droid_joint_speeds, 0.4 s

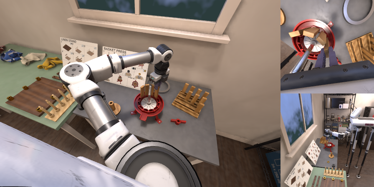R joints -65 100 89 111 80 87 74, 699 72 217, 0 0 -100, 87 -50 0, 11. Torso joints 686. Base. Camera 242 25 692, 60 21 -77, 33 -94 0

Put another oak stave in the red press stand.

[0.00, -0.03, 0.04, 0.01, 0.04, -0.03, -0.01, 0.78, 0.000, 0.000, 0.000, 0.000]
